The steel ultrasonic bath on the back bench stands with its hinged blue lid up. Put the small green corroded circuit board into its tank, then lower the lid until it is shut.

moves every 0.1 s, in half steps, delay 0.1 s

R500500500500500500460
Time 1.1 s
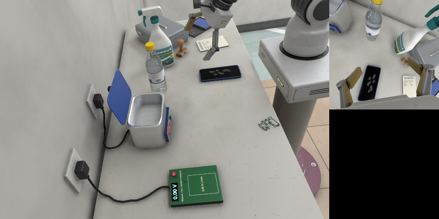C544 R510632471450585515463463585144

R497496490499494502460
R492490474499486504460
R490482450498476506500
R486476428497466508500
R490474413497458508460
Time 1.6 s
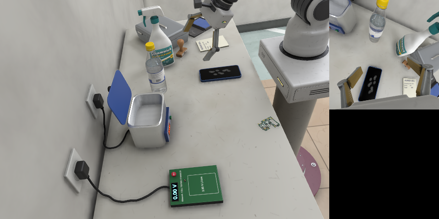C544 R509630466447584510457463582122

R493476405497452508470
R501480401496452505500
R509486400495450504500
R517492400496450502500
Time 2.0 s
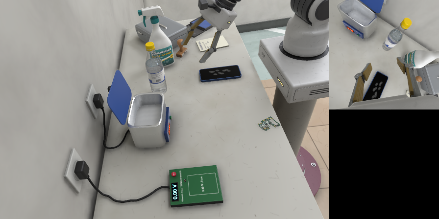C544 R508626450443582494438462568079

R525498402497450500500
R533506402498452496500
R540514405499452494500
R547520410499452492500
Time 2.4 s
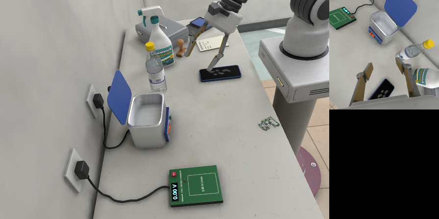C544 R512626436446582479423462551079

R554526413500452490500
R561530418500452487500
R567536420501452486500
R574538428501452486500
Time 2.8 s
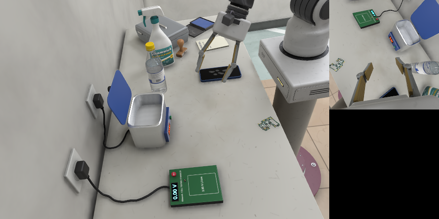C544 R521630421458584466410466528079

R578542431502452484500
R585544439501454481500
R589548444503454480500
R592550453504456478500
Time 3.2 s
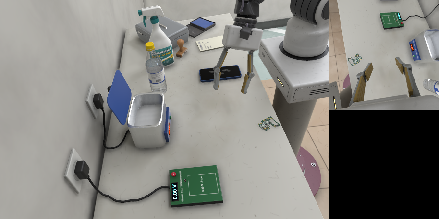C544 R534637409476588459403474501079

R596552461504456478500
R592554466505458476500
R586552464505458476500
R570552460504458478500
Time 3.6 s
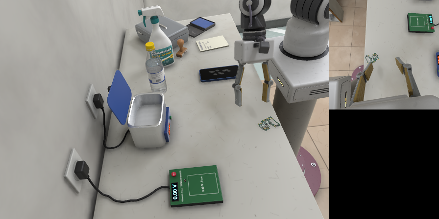C544 R550645402498591458404487476079

R554550458503460480500
R535548463501468486500
R518544476502480491500
R507534490
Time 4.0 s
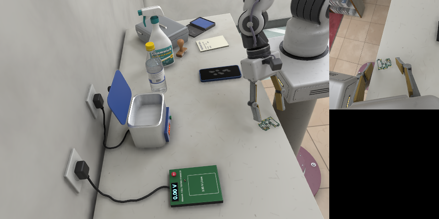C544 R561655395519591463412499453079

hold
R500508500
hold
hold
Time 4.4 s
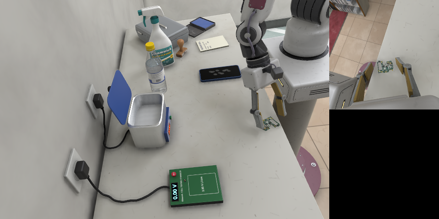C544 R561658394521591464413500451079

hold
R499502502
R498506503500502500500
R496510505500504500500
R498512503
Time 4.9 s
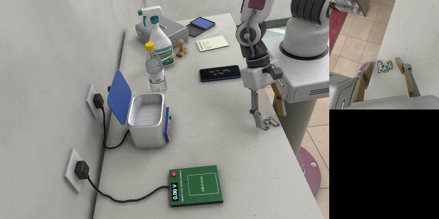C544 R561659394520591463413500451079

R499514502
R500514500
R502516501
R502516501
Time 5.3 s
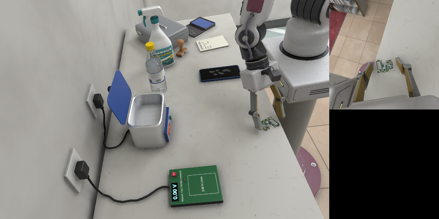C544 R561662395520591463412500452079

R500516500
R500514500
R500514500
R500500500
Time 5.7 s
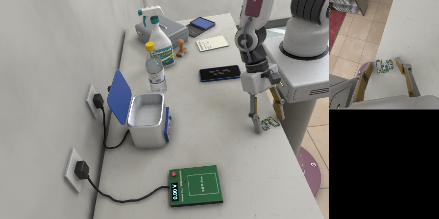C544 R561664395520591463412500452079

hold
hold
hold
hold
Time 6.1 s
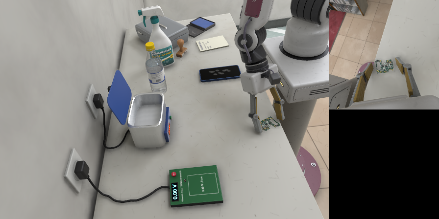C544 R561664395520591463412500452079

hold
R500500500500500500490
R500500500500500500490
R500500500500500500490
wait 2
R501502498500500500481
R501502498
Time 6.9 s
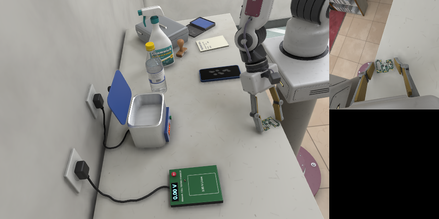C544 R561663395520591463412500452066

hold
hold
R501492498498502499500
R498478499497506498500
R491452498494514498500
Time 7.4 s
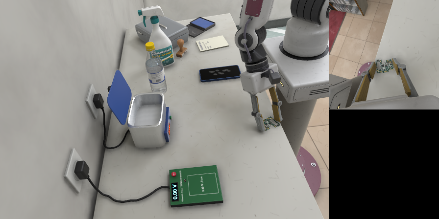C544 R561663395520591463412500452057

R480428500494522498500
R459412502494530498500
R438410504494536498500
R426416505494536498500
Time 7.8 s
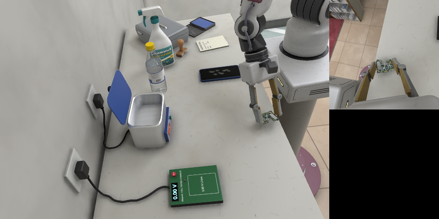C544 R558653395517589458407500462057

R426428505494532498500
R440444503496524499500
R456462502498518499500
R474478501
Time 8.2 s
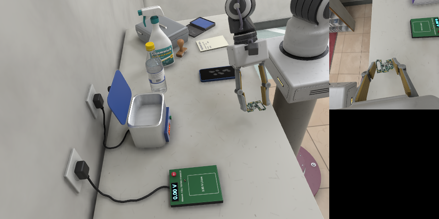C544 R546640395509588453402500481057

hold
hold
hold
R487498500498508503500
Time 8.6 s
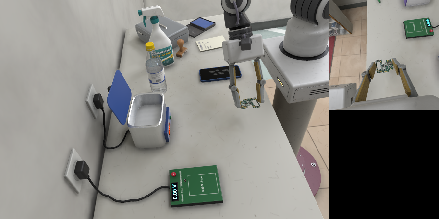C544 R543637395508588452401500485057

R473498500496518505500
R456496502494528508500
R443494503494536511500
R434492506495540514500
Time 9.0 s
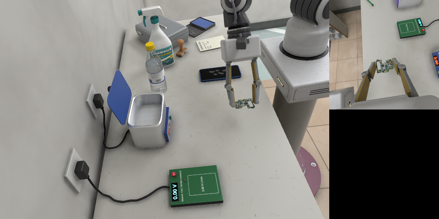C544 R538637395500587450400497495057

R425490507495544514500
R420490508498546513500
R417490508498546513500
R414490509500546513500
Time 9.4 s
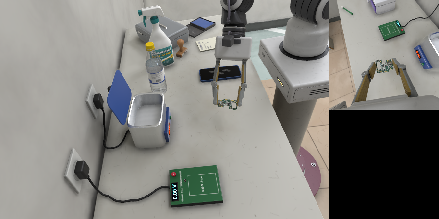C544 R526635396481585450403490521057

R414490509500546513500
R413490510502548511500
R411490509500548510500
R410488511501548508500
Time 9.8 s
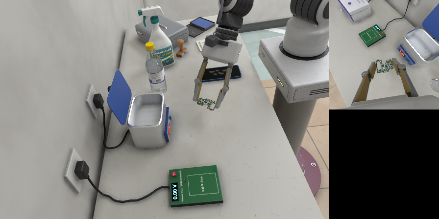C544 R511634397463583458413484546057

R411488509501546506500
R414488509502546504500
R414486509500546503500
R414486509500546500500
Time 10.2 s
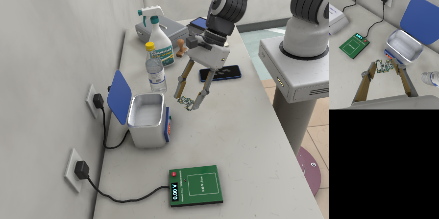C544 R494633399450582472431482570057

R416484510498546499500
R417486508496548495500
R417488508495548494500
R420490508492546491500
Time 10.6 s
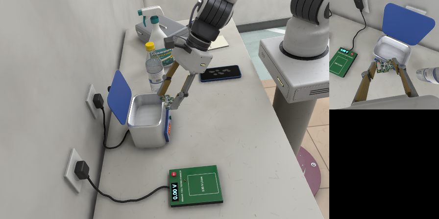C544 R482631400446582483449484585057

R424492508490544490500
R430498508488542489500
R438506506488542486500
R451518506487538483500
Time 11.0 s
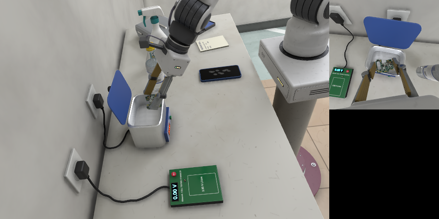C544 R468630401449586493475492596057

R463530503489534482500
R479554502492524484500
R489576502496516489500
R496584502
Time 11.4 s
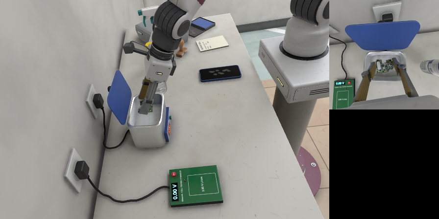C544 R463636402457590496490499599057

R500576500498504499500
R500556500
R501538498
R500520500
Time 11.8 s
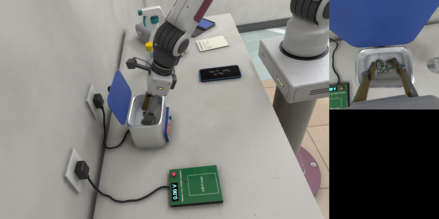C544 R463649402458591497492500600056

hold
hold
R500500500
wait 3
R500500500500500500514
hold
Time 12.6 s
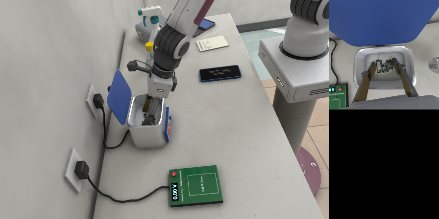C544 R463649402458591497492500600057

hold
hold
hold
R500484500
R500464500
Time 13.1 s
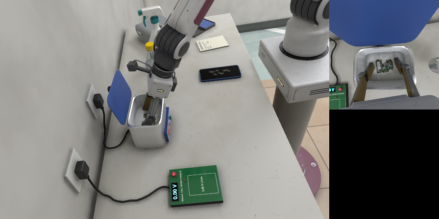C544 R463649402458591497492500600071

R497428500
R492400501499502502467
R483378503498504503500
R474370501496506505500
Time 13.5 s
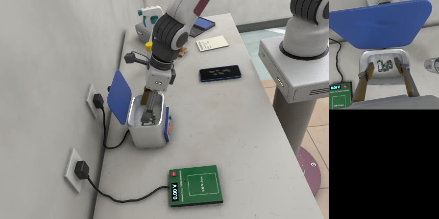C544 R463640402457590497492500600071

R467370501494508505500
R463370500492508507500
R450384503494510505500
R434402506494510505500
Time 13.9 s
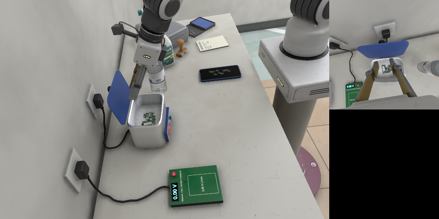C544 R457615402454589495497504600038

R417438508493510502500
R407470508494510501500
R415508507494508501500
R432540504496508502500
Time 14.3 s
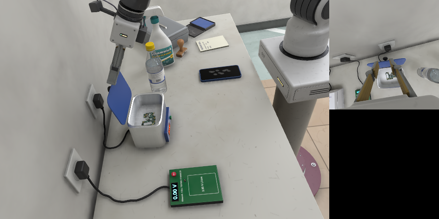C544 R446605403453588495502507600038

R460554503
R480554500
R494534501
R497520500
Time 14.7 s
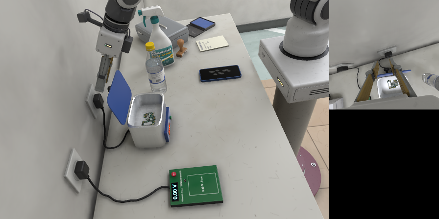C544 R437613403452588495505509599038

hold
R500500500
hold
hold
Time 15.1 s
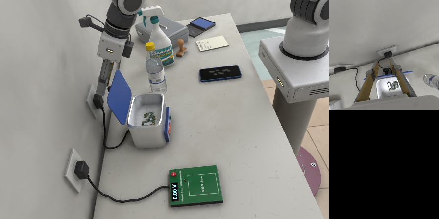C544 R436614403452588495505509599038

R514504498
R534510498
R551510495
R558508496
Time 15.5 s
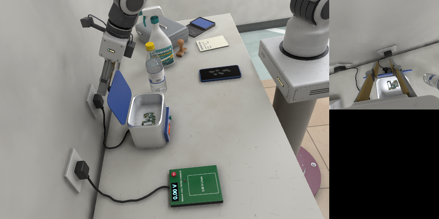C544 R438615403452588495505509599038

R545506496
hold
hold
R502498501501500498478
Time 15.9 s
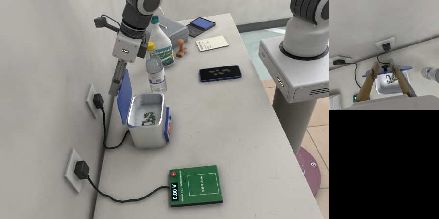C544 R446616403452587495505509599038

R500498500
hold
hold
hold
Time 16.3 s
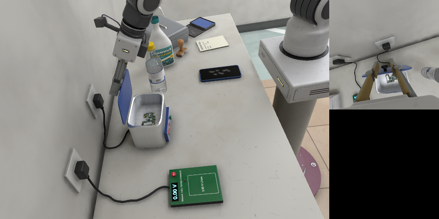C544 R446616403452588495505508600024

hold
hold
R508500499
R521500498500498500500
R540502497500496500500
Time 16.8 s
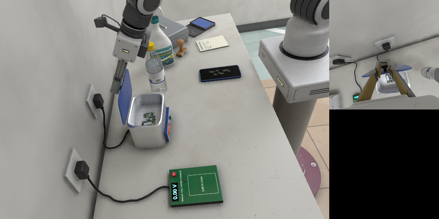C544 R447616403452588495505508600021

R555506496500494500500
R564512495503494500500
R566520494504494498500
R562528494504494498500
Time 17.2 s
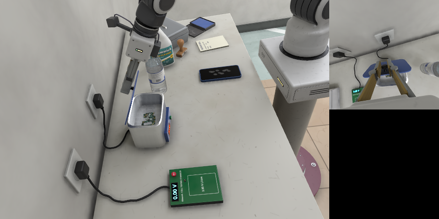C544 R456617402452587494502508600021

R559534494504494498500
R554540495506494499500
R551546495507496498500
R541548495507496498500
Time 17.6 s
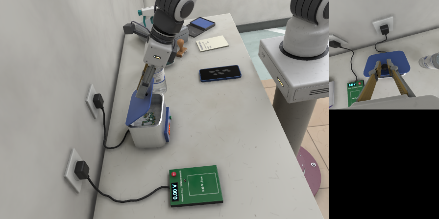C544 R466624401452588495499505600021

R535548496507498498500
R525542496
R518536499504498498500
R511528498
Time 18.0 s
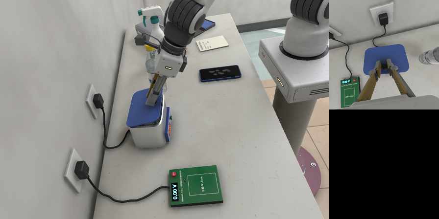C544 R471631401452588497498502600021

R508522499504500498500
R506514499
R503508500
R502506501
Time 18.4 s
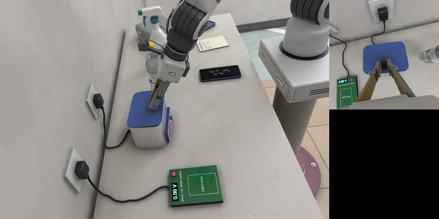C544 R472634401453588499498500600021

hold
R500504500
R500504500
R500504500
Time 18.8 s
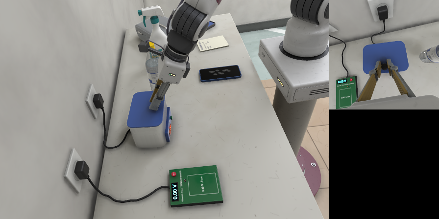C544 R472635401453588499498500600021

R500504500
R500504500
R500504500
hold
R500506500
hold
hold
R500500500
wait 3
R500500500500500500511
hold
hold
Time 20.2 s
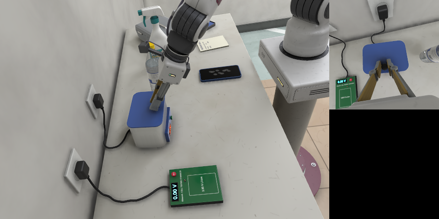C544 R472635401453588499498500600021

hold
hold
hold
R503496500500500500513
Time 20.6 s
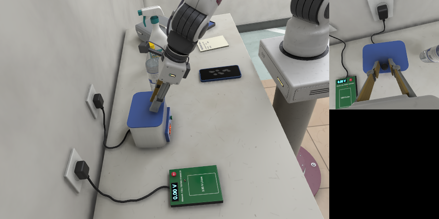C544 R472635401453588499498500600032

R510480500
R523458499
R537424500502500501500
R549404501
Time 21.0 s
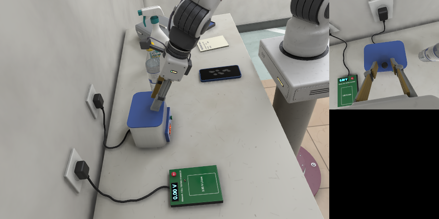C544 R474631401453588499498500600045

R547402500
R537422500
R523454499500500497500
hold
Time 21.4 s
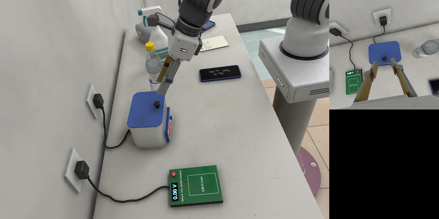C544 R482615401453588499498500600045

hold
hold
hold
hold
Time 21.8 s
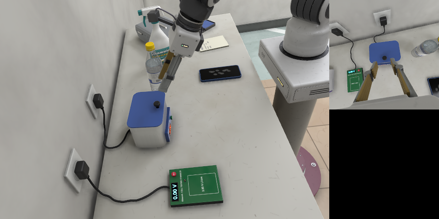C544 R483615401453588499498500600045

hold
hold
hold
hold
